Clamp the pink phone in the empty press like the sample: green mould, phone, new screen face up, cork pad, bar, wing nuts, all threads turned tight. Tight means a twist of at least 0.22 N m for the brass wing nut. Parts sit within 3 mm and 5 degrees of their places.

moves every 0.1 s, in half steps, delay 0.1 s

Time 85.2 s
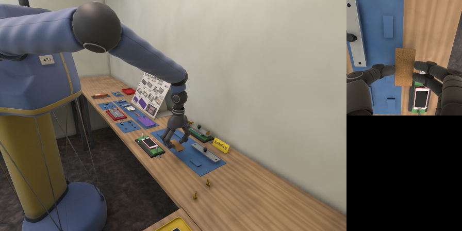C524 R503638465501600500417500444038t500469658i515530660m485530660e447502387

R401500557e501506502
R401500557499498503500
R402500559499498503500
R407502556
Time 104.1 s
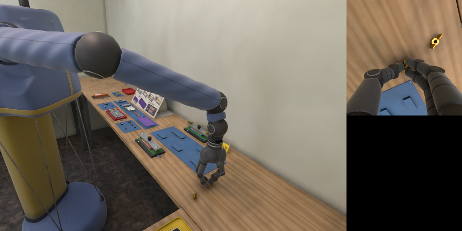C524 R544651412500600500400500492000t500489677i515512678m485512679e447519384

Rt500508495i500494497m500494497
Rt500514493i500491495m500490495
Ri500491496
Ri500491496m500490496
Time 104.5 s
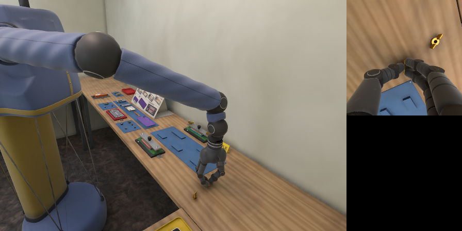C524 R544651412500600500400500492000t500490676i515511677m485511678e447519384

Rt500513494
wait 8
R499490503
R498480504
R497462502
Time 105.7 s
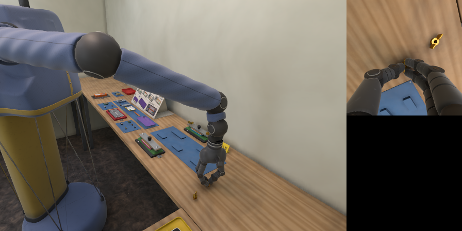C524 R544650412500600500400500492000t500490676i515511677m485511678e447519384

R497442502
R491422508500496500500e496454498
R478410521500490500500e491444489
R458424537500482500500e487448484
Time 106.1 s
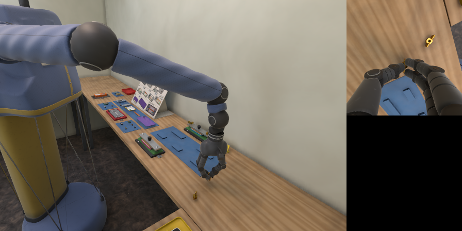C524 R543637413500600500400500490000t500490676i515511677m485511678e445507381

R435458557501472502500e485462481
R420486571501466502500
R416494576499464503500
R414498577499462503500
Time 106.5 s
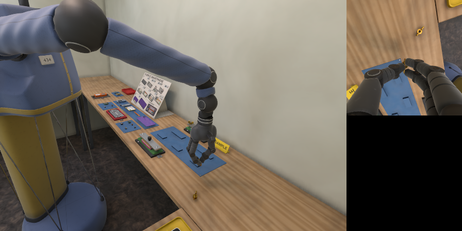C524 R529629425501600500405501470000t500490676i515511677m485511678e441499376

R414500577501462502500
R416498576501462502500
R416498576501462502500e500482507
R414500577501462502500
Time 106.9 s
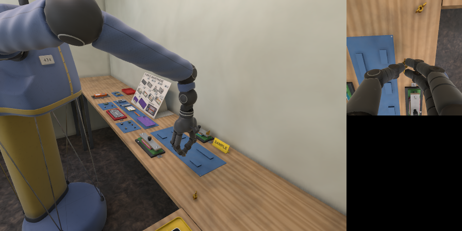C524 R511629441501600499417500445000t500490676i515511677m485511678e440495375

R414500577501464502500
R417498578501464502500
R418498575501462502500
R425506568499466503500
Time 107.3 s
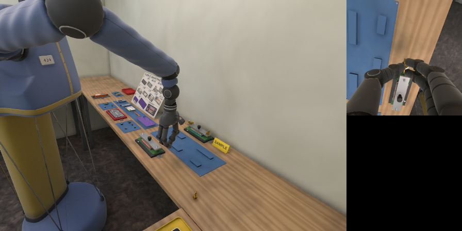C524 R494630456501600500435500424000t500490676i515511677m485511678e441492378

R441518553499474503500
R461524535501484502500e512512518
R480520518e506512506
R493512507500498500500t500512494m500489495
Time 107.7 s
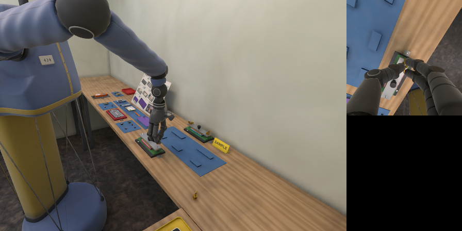C524 R483633466500600500448500415000t500490676i515511677m485511678e443493382

R498510504
R499506503
hold
hold
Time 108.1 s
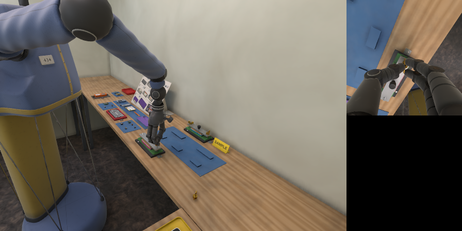C524 R482636466500600499448500414000t500490676i515511677m485511677e444495382

R499502503
R498506504
R498508504
R499506503
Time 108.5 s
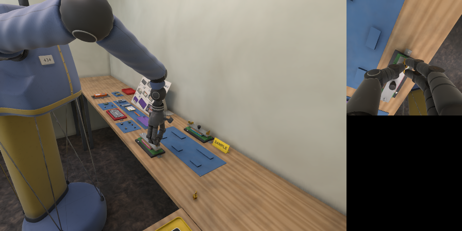C524 R482637466500600500448500414000t500490676i515511677m485511677e444496383

R499508503
R498508501500502500500
R498504501500510500500
R497504499500526500500
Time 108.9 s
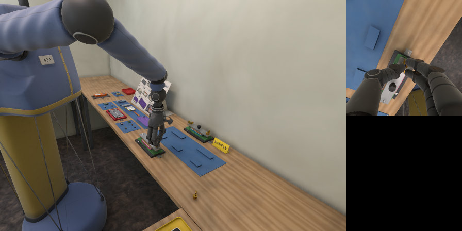C524 R482638466500600500447500415000t500492675i515511677m485511677e444497382

R497504499500554500500
R497504499500578500500e497532485
R498504501498592501500t500510496i500490496m500488495
R497504502498592501500
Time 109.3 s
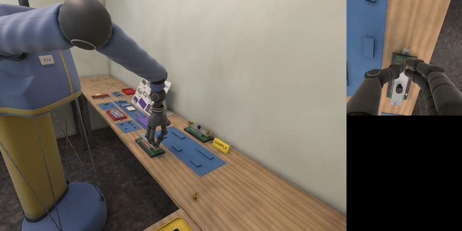C524 R483638466501600501417501444000t500492675i515511677m485511677e443502379

R497504502498562501500
hold
hold
hold
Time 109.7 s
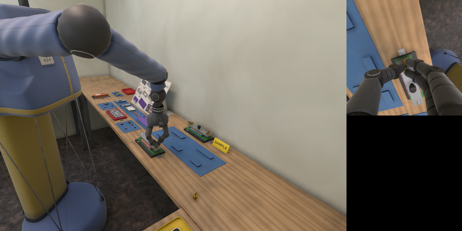C524 R483638466500600500403501477000t500491675i515511677m485511677e443505378

R496502501t500505498i500495498m500494497
R496498501t500501500i500499500m500499500
Rt500499500i500502500m500502500
Rt500497500i500503500m500503500
Rt500496500i500504500m500504500
R496502501t500490500i500508500m500508500e501500502
R496502493t500482500i500512500m500512500
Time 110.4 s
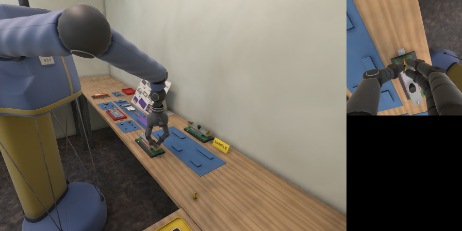C524 R482638466500600500403500477005t500487675i515515677m485515678e443504378

R493500483t500481500
R485500474500498500500t500489501i500507501
R476498470500494500500t500499501
R467498476500494500500
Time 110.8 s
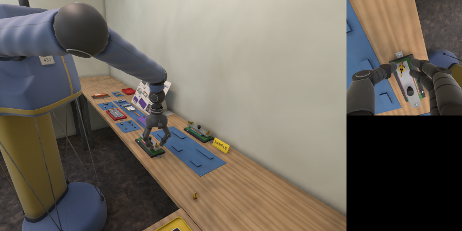C524 R481639463500600500403500476034t500469676i515525678m485525678e442504375

R462498486500494500500
R460498500500494500500t500504500
R463498512498494501500
R473498528498492501500t500505499
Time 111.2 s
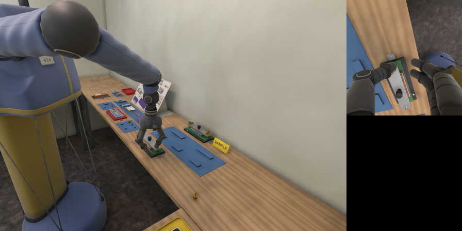C524 R473639459501600500404501472034t500470677i515526678m485526678e439504370

R482498538500492500500e515496526
R497498540500494500500t500503499e517498530
R511498538500494500500
R525498531500492500500t500499500
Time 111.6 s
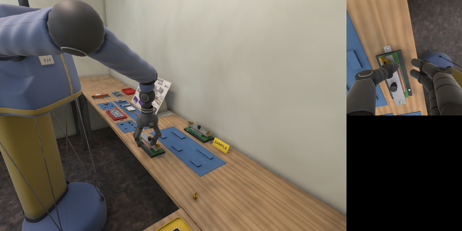C524 R470639466500600500406500467028t500475676i515526678m485526678e442503376

R534498519500492500500t500497501
R537498505500494500500t500496501
R537498490500494500500t500495502
R530498476500494500500t500494502
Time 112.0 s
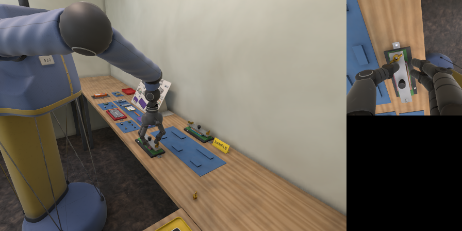C524 R477639469500600500407500462028t500476676i515526678m485526678e444504379

R520498465500494500500
R505498461500494500500
R491498461500494500500t500499500
R478498469499494498500
